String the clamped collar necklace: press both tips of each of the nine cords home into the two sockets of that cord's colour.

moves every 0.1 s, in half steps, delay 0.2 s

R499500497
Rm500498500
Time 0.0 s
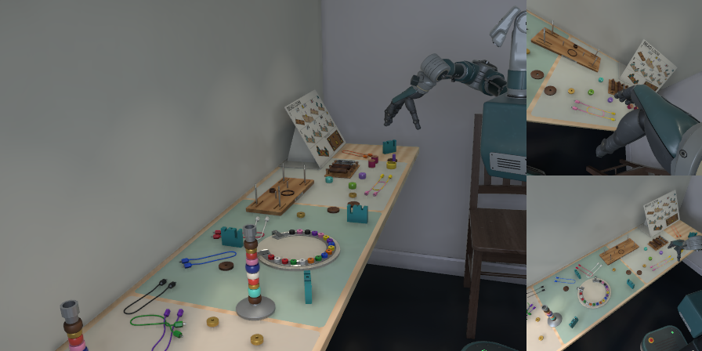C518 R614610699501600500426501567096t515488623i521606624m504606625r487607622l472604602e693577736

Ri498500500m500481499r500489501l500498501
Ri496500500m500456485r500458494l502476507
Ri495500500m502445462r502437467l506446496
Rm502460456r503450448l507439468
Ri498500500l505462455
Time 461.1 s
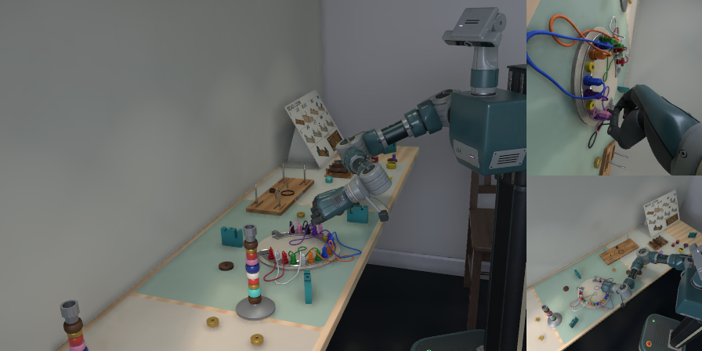C518 R532660615456567560420500440000t517539606i519550608m507545563r490544556l478542551e570627684

R503506499
R504508500
R506512501t502515491i503485489
R506514501t503518489i504483487
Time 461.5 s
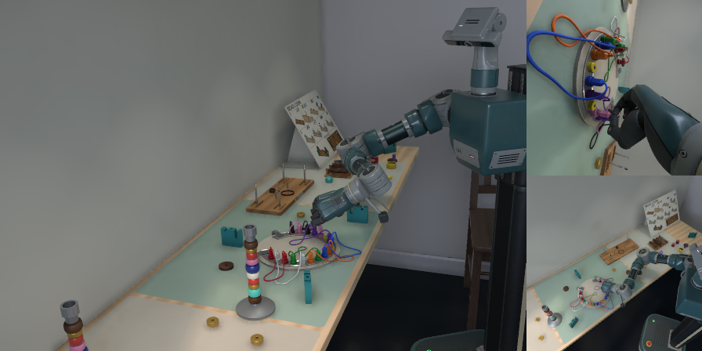C518 R532661615456567559420500440000t517539606i519550608m507545563r490544556l478542551e570627684

R503516502t503520486i504481484
Rt504522484i505480482
Rt504524482i506478480
Rt504525481i506477479
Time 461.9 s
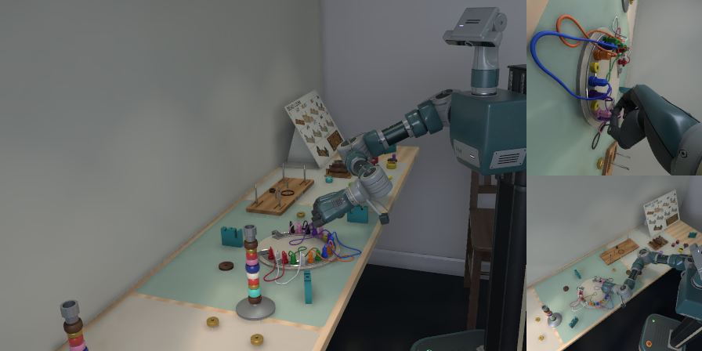C518 R532662615455567559420499440000t518540606i520550607m507545563r490544556l478542551e570628684

Ri506477480
R505512503
R504518505
R505526507
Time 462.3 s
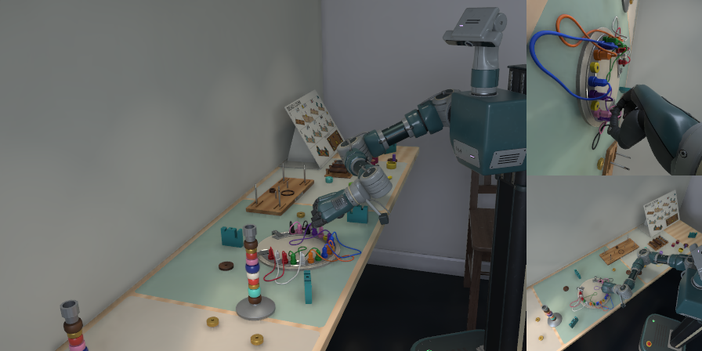C518 R532662615455567559420499440000t518540606i519550607m507545563r490544556l478542551e571628684

R504528509
R506526506503500499500
Ri506477480
R504524505
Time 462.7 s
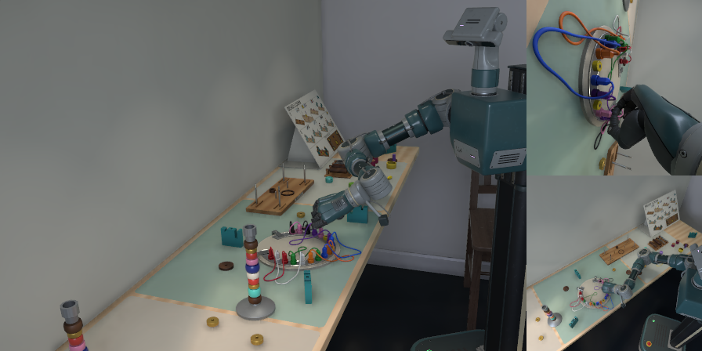C518 R532664616455567559420498440000t518540606i519550607m507545563r490544556l478542551e571629685

R505514503
R505504498
R505496496
R503490495
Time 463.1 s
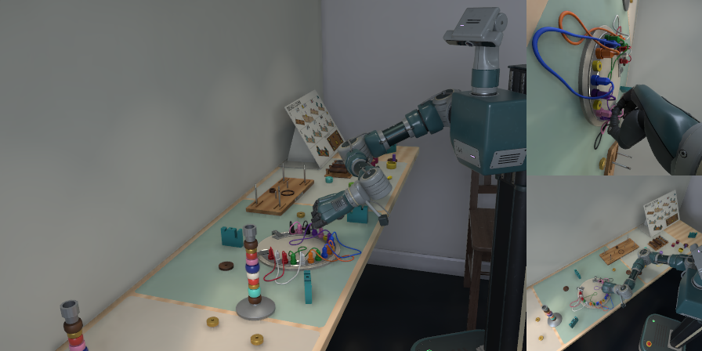C518 R532664616455567559420499441000t518540606i520550607m507545563r490544556l478542551e571629685

R503490495
Rt504522484i505480483m500500499
Rt503518488i504483487m500501498r500500498l500500499
Rt502515491i503486490r500500499
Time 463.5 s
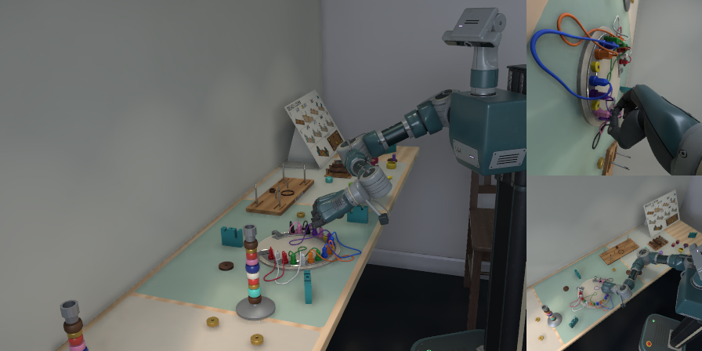C518 R532663615456567560420500440000t518540606i519550607m507545563r490544556l478542551e571628684

Rt502516490i503485489m500501500
Rt502510493i502491492m500499503r500499502l500499501
R503500499t501499498i500504498m500498508r500498504l501497504
Rt500491500i498514500m500498511r500496508l501497509
R503498499t500490501i498514500r500498506
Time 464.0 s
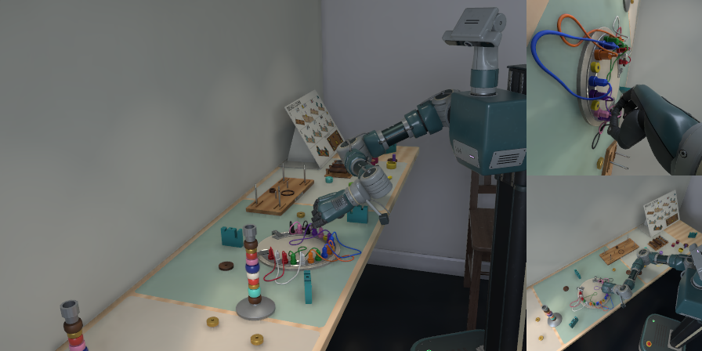C518 R532662615456567560420500440000t518539606i520550608m507545563r490543556l478541550e571628684

R503490499t500491502i498511501m500500506
R503482499t500496500i499504500r500500502
R507474511498496499500t500500499r500500502l500500501
R512472527495490497500i500499500r500500502e499482546
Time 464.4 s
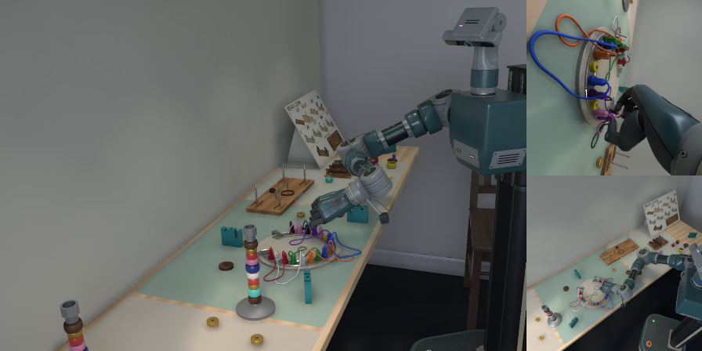C518 R532661615456567560420500440010t518529607i518565608m507543574r490540563l478539559e571628684

R518472549491482492500r500500502e508478583
R524474567488476489500e523476614
R535482589486468485500e548474647
R539492605485464482500e575464671
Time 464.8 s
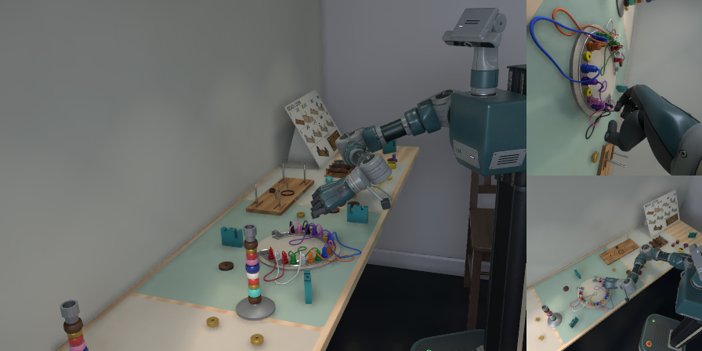C518 R534656622453571552425500433009t518530606i518565608m507543575r490540565l478539559e571625693

R543500614484460479500e605446681
R544502617485458478500
R547504616486456476500
R543502614489458475500
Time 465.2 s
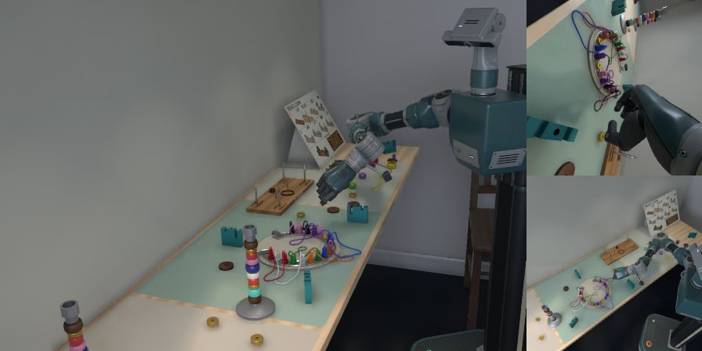C518 R542655644453582531445501416009t518530606i518564608m507543575r490540566l478539559e584617726

R539502605490462476500
R535500596492466477500
R536502591495468476500
R542504593496466475500
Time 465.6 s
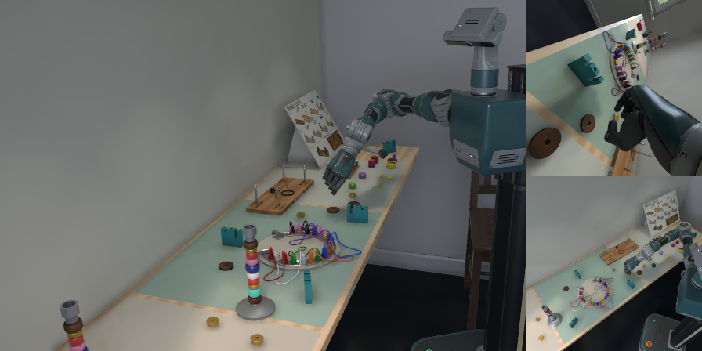C518 R551656666461591512472501404009t518530606i518564608m507543575r490540566l478539559e613600752

R551504593496464475500
R563504595499460474500
R573504594501458470500
R581504592503458470500
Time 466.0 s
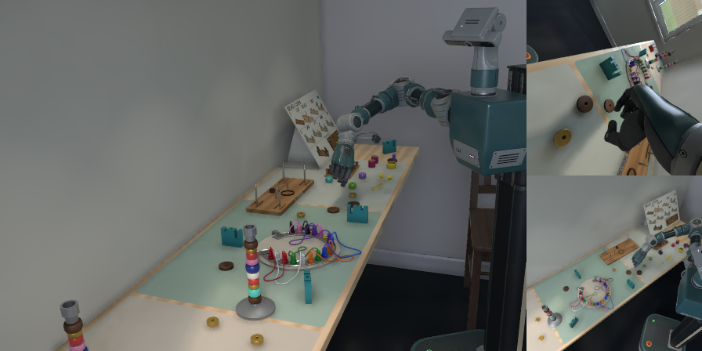C518 R561657685476597502496501400009t518530606i518564608m507543575r490540566l478539559e630591758

R586506592506458469500
R588506591508456470500
R589506590511456469500e522494501
R589506590514456471500
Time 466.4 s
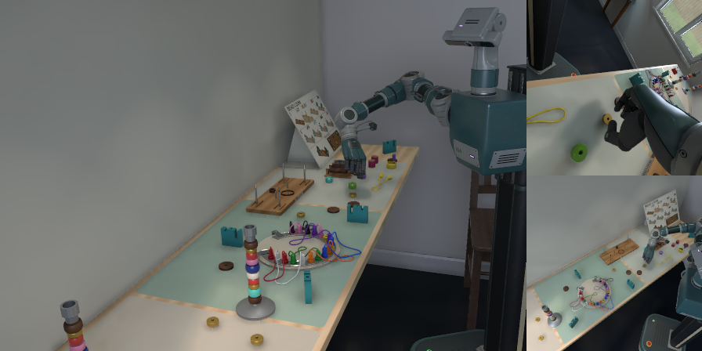C518 R578657704495600499525500403009t518530606i518564608m507543575r490540566l478539559e640586759

R588508589516458472500
R583514584517460475500
R575518575516464477500
R560522561514472480500
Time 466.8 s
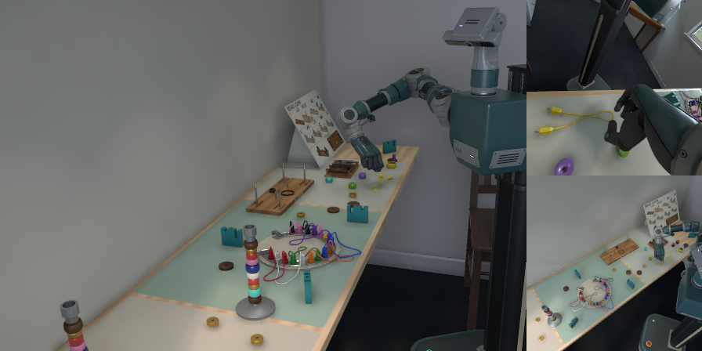C518 R596658723512599508553501415009t518530606i518564608m507543575r490540566l478539559e645583759

R547524547512478486500
R531522531509484492500
R520518518506490494500
R509512508
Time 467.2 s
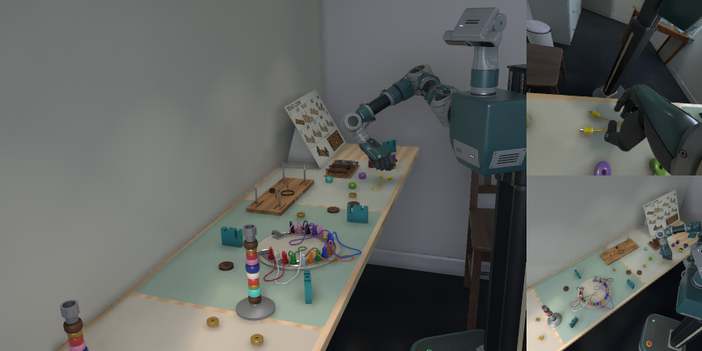C518 R608663735520596520568501427009t518530606i518564608m507543575r490540566l478539559e647581759

R503506502
hold
R501500498
hold
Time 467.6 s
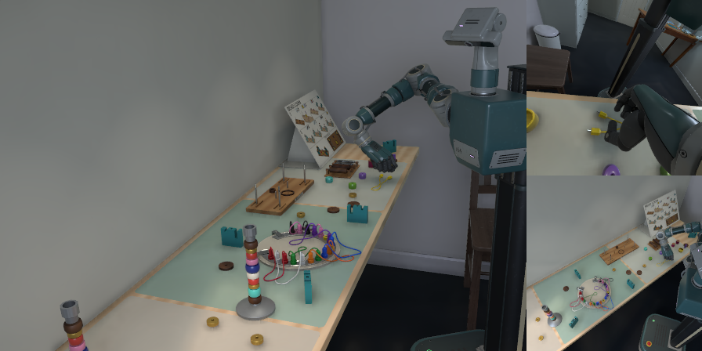C518 R609665737522595521570500429009t518530606i518564608m507543575r490540566l478539559e647581758

hold
R504500498501496498500
R506504494501494498500
R507508492500492500500
R507514492502492501500
R508520493502492501500
